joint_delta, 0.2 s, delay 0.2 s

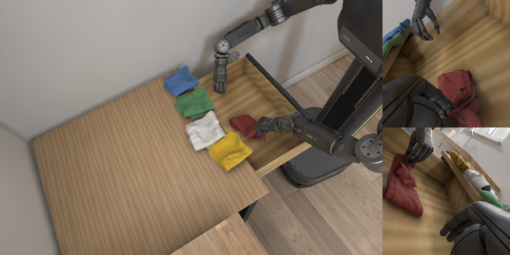R joints 19 42 -24 73 96 -58 -76, 513 -272 760, 12 21 -97, 46 86 24, 29, tips 13 19 105, 18 60 106, 3 60 105, -10 61 102, -23 62 92. L joints 65 29 -110 96 40 -28 33, 440 1 743, 0 0 -100, -49 87 0, 1, tips 13 -31 105, 19 -46 106, 4 -44 107, -11 -38 102, -23 -40 92. Torso joints 733. Base. Camera 873 429 1802, -11 -48 -87, -92 38 -9

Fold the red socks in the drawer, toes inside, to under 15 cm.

R499500500500500500500499t500500500i500500500l500500500 L620338413390802463322499t502475489i498512495m500510494r500500500l501500500
